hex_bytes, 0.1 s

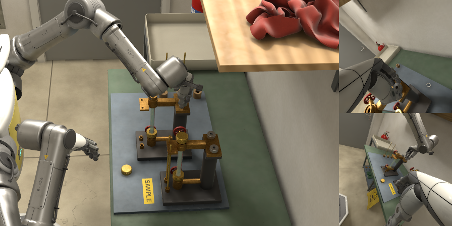R -219 1175 1026, 0 100 0, 70 0 71, 104, tips 9 -10 133, 25 112 135, 7 113 135, -11 113 131. L 110 1205 1351, 1 100 0, -29 1 -96, 19, tips 15 -31 135, 26 -65 136, 7 -67 135, -11 -47 60. Base. Camera 1472, 3 68 73, 100 -5 0

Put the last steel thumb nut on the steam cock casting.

8008008008008008000008008008008008008008008008008008008007FD80181B800800800F5B800800800800800800800800800800800800800800800
